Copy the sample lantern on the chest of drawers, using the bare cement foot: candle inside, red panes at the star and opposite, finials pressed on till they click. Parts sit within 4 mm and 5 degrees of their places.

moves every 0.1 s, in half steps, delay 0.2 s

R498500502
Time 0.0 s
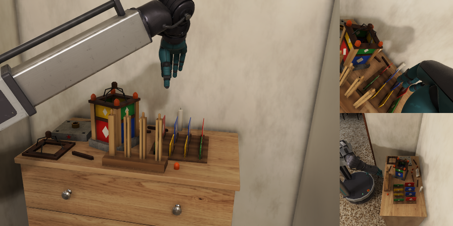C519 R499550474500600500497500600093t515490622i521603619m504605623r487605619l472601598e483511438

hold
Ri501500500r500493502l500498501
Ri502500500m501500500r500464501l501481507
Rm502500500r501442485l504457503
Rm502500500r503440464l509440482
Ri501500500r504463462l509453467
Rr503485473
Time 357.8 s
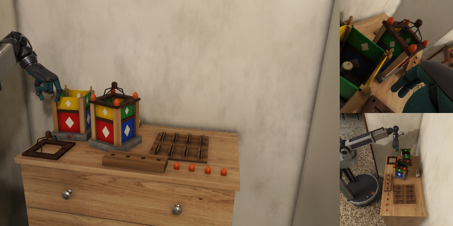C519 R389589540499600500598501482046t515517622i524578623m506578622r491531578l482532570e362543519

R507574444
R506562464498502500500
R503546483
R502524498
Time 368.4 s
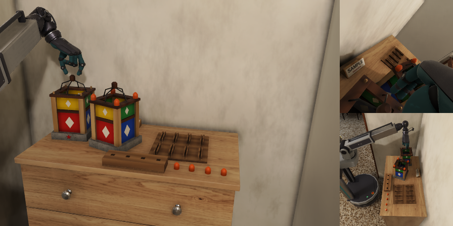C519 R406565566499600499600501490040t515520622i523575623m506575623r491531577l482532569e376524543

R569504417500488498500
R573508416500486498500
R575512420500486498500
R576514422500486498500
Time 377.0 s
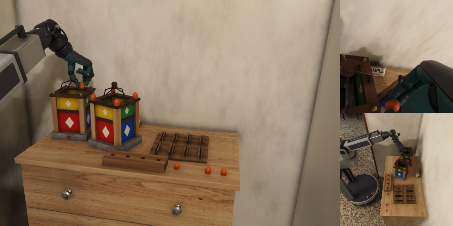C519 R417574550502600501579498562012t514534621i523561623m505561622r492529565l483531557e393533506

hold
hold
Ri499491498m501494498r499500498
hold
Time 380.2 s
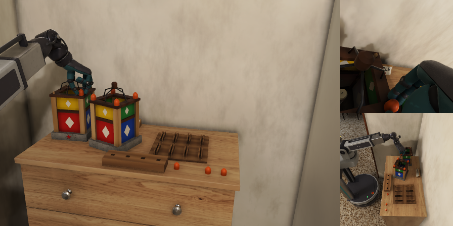C519 R417582552501600502578498562017t515531622i524563623m506563623r492529565l483531556e391540507

R500496502i500502500m500502500r500500504l500499504
R500490502r500499506l500499507
R500484500496500503500i500501500m500501500r499501509l499501507
R497480496494500503500l500501505
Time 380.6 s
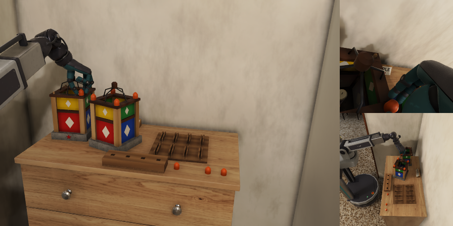C519 R417581552501600502578498562021t515529622i524565623m506566623r492529567l483530558e391539508

R488480492i500501500
R484484489r500502504l500501506
R484494489r500501503l500501506
R489506494
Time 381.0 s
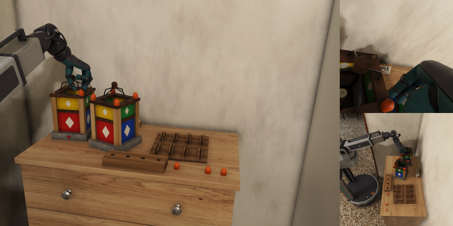C519 R415577550500600499578501562022t515529622i524566623m506566623r492530575l483531565e391536508

R496514499r500500501l500501502
R500518500
R500520502m500501500
R500522502
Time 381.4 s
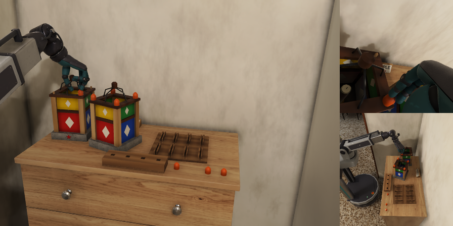C519 R413578549500600500578500562022t515529622i524567623m506566623r492531578l482532570e389536506

hold
R500510502m501503501
R500498502m501504502
R500492502
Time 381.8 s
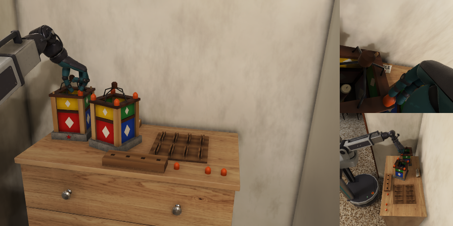C519 R413579549501600500578499562022t515529622i524567623m506564622r492531578l482532570e389537505

R500494502i499498500
hold
Ri500500501m500499499
hold
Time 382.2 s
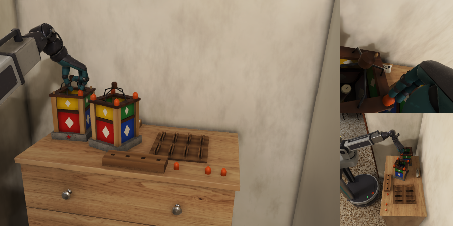C519 R413577549500600499578500562023t515529622i524566623m507568623r492531578l482532570e389536506

R502490502t500496500i500504500m500502500
R504472499t500492500i500508500m500506500
R519460482500498500500t500492500i500510500m500507500l500500501
R543462458500494498500m500505500
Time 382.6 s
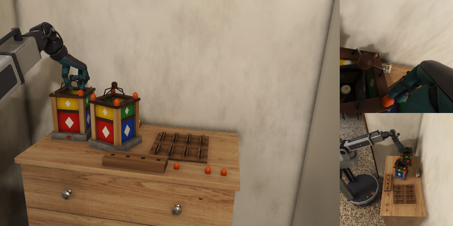C519 R413576549500600499578501562026t515527622i524568624m507569623r492531578l482532570e389535506

R567472440502490498500i500504499
R579484431502490500500i500501499
R586492432500488500500
R590496436500488498500i500498499
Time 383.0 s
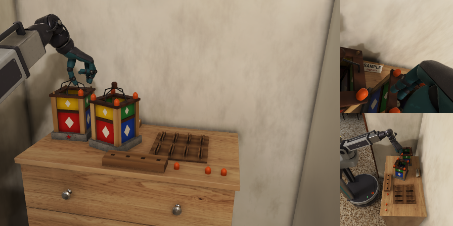C519 R423569539501600500575499566040t514521622i524577624m507575623r492531579l482532570e396529498

R593502441500488498500
R594512445500488500500
R595522449500486498500
R594532455500486498500
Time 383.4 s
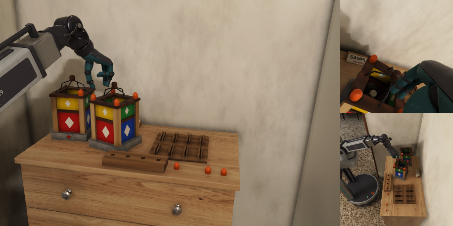C519 R443568525501600501568499573040t514520622i524575623m507575623r492531579l482532570e413529484

R592540460500488498500
R591548462500488500500
R587556465500486500500
R586560467500486498500
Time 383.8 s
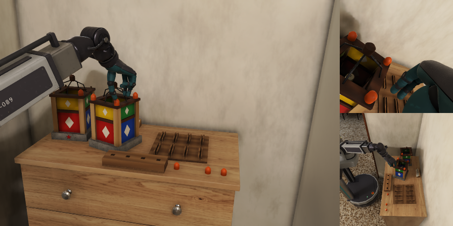C519 R463576515501600501561499580040t514520622i524575623m507575623r492531579l482532570e431534474

R584562467498486498500
R582566470498486500500
R580570470500486500500
R578570470500488498500
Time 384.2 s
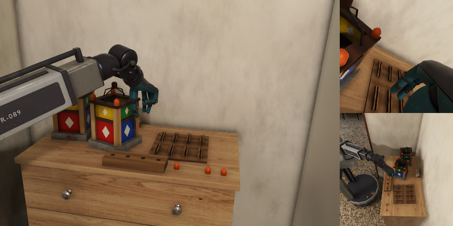C519 R481589508501600500551499586040t514520622i524575623m507575623r492531579l482532570e449544467

R576570469498488498500
R576570469498486500500
R570574470498488500500
R562578471500490500500
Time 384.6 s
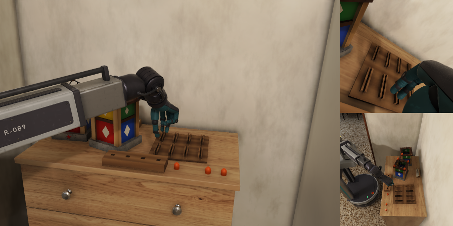C519 R496602502501600500543500590040t514520622i524575623m507575623r492531579l482532570e466556462

R545570480500492498500
R525556490
R508536497
R500516500500500500500
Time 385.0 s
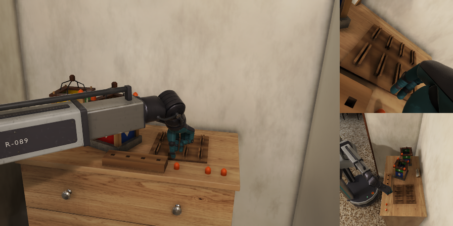C519 R510619496500600500535500594040t514520622i524575623m507575623r492531579l482532570e480569457

hold
hold
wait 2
R497500505
hold
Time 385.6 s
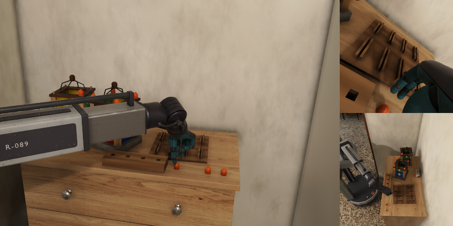C519 R511622495500600500535500594040t515520622i524575623m507575623r492531579l482532570e482573456

hold
R498498502
hold
R498502502t500501500i500499500m500498500
R498516502t500505500i500495500m500495500
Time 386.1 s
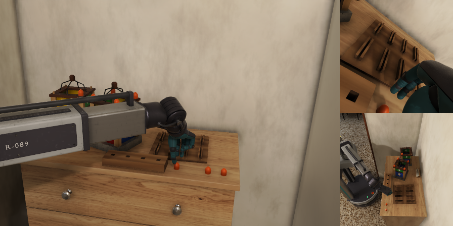C519 R510622495500600500535500594040t515520622i524575623m507575623r492531579l482532570e481573457

R498528502t500508500i500492500m500491500
R498534502t500510500i500490500m500490500
R500532502t500510500i500490499m500495500
R500520502t500503500i500495500m500495500
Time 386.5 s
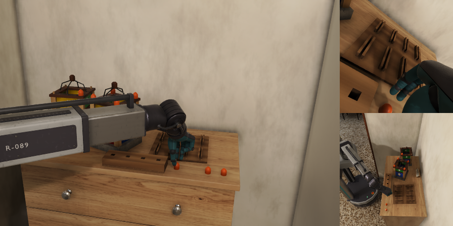C519 R510626495500600500535500594031t515525622i524571623m507570623r492531579l482532570e481575457

Rt500503500i500496500m500496500
Rt501501499i500501500m500498499
Rt501508497i499498499m500497498r500499497l501500498
Rt502512496i499496499m499495498r500499496l501499496
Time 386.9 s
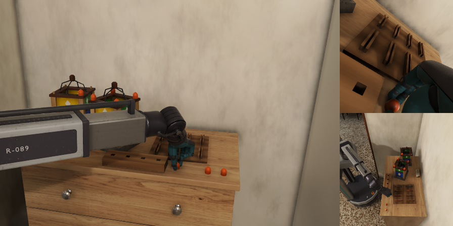C519 R510630495500600500535500594016t515532622i524562623m507562623r492531579l482532570e481579457

Rm499495498r500499496l502499496
Rt501511497i499494499m499494498r500499496l502499496
Rt500507498i499495499m500495498r500499496l501499496
Rr500499496l501499496
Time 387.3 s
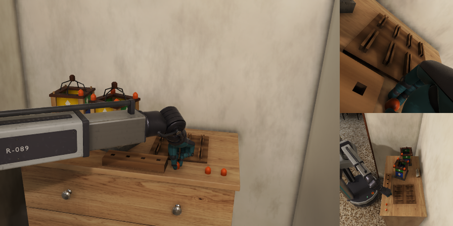C519 R510630496500600500535500594013t516534621i523563623m506562623r492530575l483531567e481579457

Rr500499496l501499496
Rr500499496l501500497
Ri500496499r500499496l500500498
R498496502t500508497r500499496l500500498
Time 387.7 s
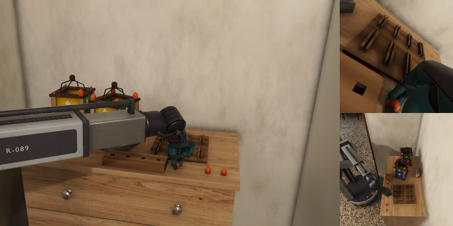C519 R510630495500600500535500594013t515534621i523562623m506562623r492529571l484530561e481579457

R496480501
R492458501498498500500r500500497l500501499
R472438501498494500500
R450424503500488500500
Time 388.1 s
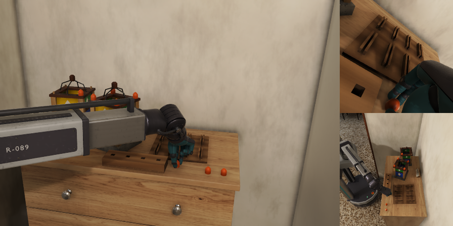C519 R510627495500600500535500594013t515534621i524562623m506562623r492528567l484530558e481578456

R425428501502482500500r500500497l500500499
R411438501502480500500t500510497i499495499m500494498
R401444505500478502500t500511496i499494498r500501498
R400448507500478502500t500512496m500493498r500501498
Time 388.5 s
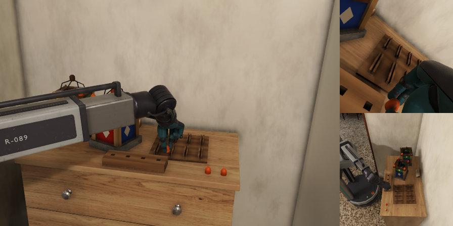C519 R498612495501600500526499597013t515534621i524562623m506562623r492528565l483531557e474566455

R398450511500478502500t501513496i499493499m500492497
R399452513500476502500
R398454518500476502500
R399456524500478502500
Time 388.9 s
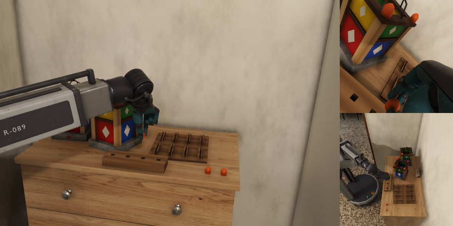C519 R477601496501600501510499599012t514534621i524561623m507562623r492529564l483531556e459557454

R400458532500476502500t501511496i499495499m499493497
R401462537500476502500t501510496i499496499
R402464545500476502500t501509497i499497499m500494498
R403466551500478502500m500495498
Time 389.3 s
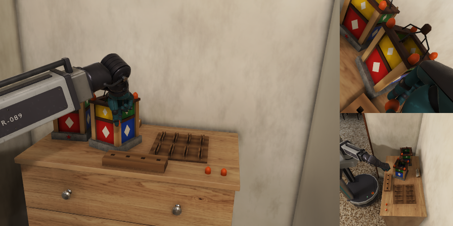C519 R456592501501600501493499600012t514534621i524561623m506562623r492529564l483531556e444549457

R406468557500478502500t502509497
R407470561500476502500
R410472566500476502500
R412474568501478504500
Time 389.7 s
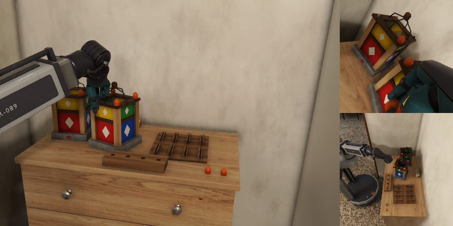C519 R436584511501600501477499597013t514533621i523561623m506562623r492529564l483531556e431543465

R413476570501478504500t501510497
R415478574500478502500
R418480579500478502500
R421482581500478502500
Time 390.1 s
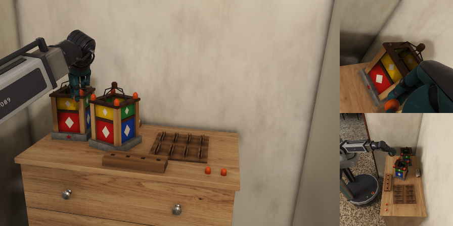C519 R417579525500600501462499592013t514533622i523561623m506562623r492529564l483531556e421538478

R421484583500478502500
R423486582502478502500
R427492584502478502500
R435500580500480502500
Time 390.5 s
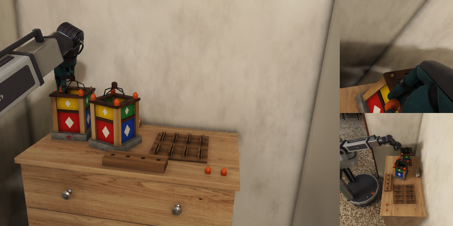C519 R401575541500600500448500585013t514533622i523561623m506562623r492529564l483531556e411534496

R457516556500488502500
R481530530502494502500
R494524511
R499510504t501506498i500498500m500496499
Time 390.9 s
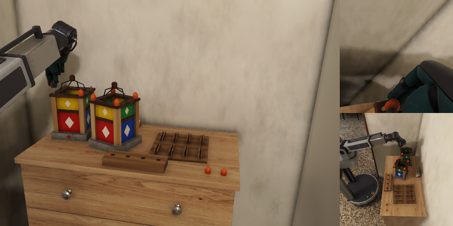C519 R389576554499600500438500578013t514533622i523561623m506562623r492529564l483531556e403534512

Rl501500502
hold
Rr499501500
hold
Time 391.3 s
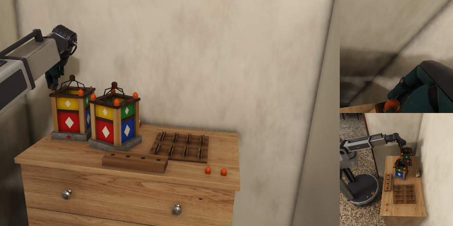C519 R389578555499600501437499578013t515533622i524561623m506562623r493529564l483531557e402536513

R502500502
hold
hold
Rt500506498r500500499l501500502
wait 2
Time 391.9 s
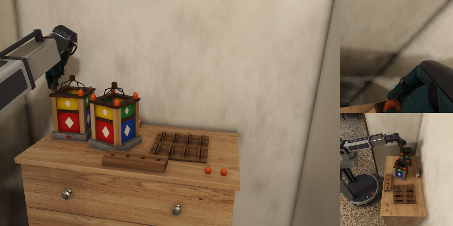C519 R389578555499600501437498578013t515533622i524561623m506562623r492529565l483531557e403536513

hold
R500502502
R500504502
R500506502
R500508502
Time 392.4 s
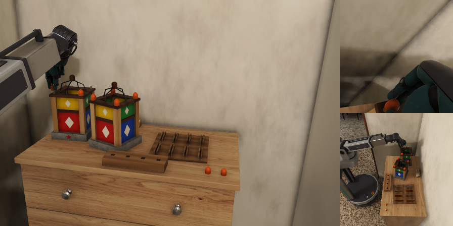C519 R389579555499600501437498578013t514533622i524561623m506562623r492529565l483530558e403537513

R500510500
R500510500
R500510502
R502508502
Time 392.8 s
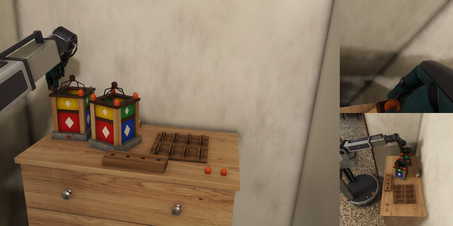C519 R389580555499600501437498578013t514533622i524561623m506562623r492529565l483530558e403538512

hold
hold
hold
R500502502t501503499i500499500m500498499r500500499l500500501
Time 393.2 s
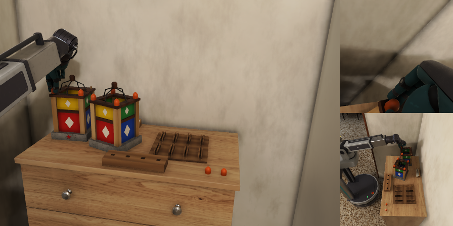C519 R389582555499600501437498578013t514533622i524561623m506562623r492529565l483530558e403539512

Rt501500500i500501500m500500499r500499500l499500500
Rt500499500m500501500r499500500l501500500
Ri500501500m500501500r500501500l501500500
Rt500499500i500501500m500501500r500501500
Rt500499500i500502500m500502500
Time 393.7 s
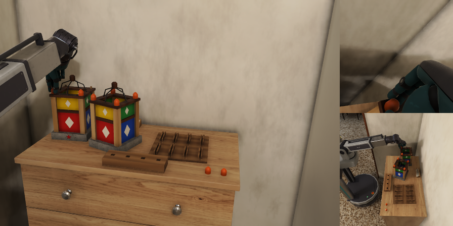C519 R389582555499600501437498578016t515532622i524562623m506563623r492529566l483530558e403539512

Rt500497500i500503500m500503500
Ri500504500m500503500r500500502l500500502
Rr499500503l500501505
R500496502i500501500l500500505
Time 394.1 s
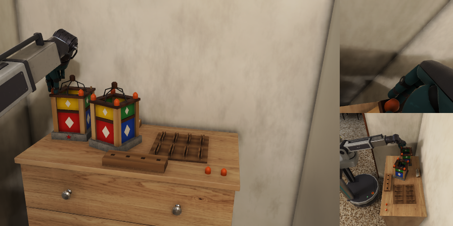C519 R389582555499600501437498578020t514530622i524565623m506565623r492530566l483530558e403539512

R500492502r499500503l500501509
R500486502498500498500r500501503l500501507
R500482500497500496500r500501503
R507482495r500501503l500502504
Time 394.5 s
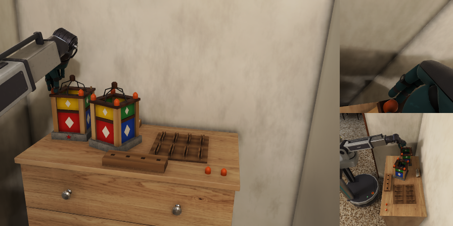C519 R389581555499600501437499578023t514529622i524567623m506567623r492530572l482531565e403539513

R514484485r500501503l501501502
R515490483l500501502
R512498486r500500502l501501502
R507508495
